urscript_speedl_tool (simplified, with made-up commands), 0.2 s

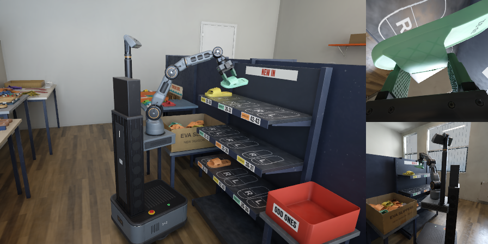R 329 142 1652, 50 85 -20, 84 -41 35, 62. Base. Camera 1375, 1 27 96, 100 -3 0

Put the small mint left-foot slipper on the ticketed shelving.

speedl(in_tool([-0.237, -0.031, 0.161, 0.20, -0.67, -0.19]), a=5)
rq_move(115)
set_base([0.000, 0.000, 0.00])
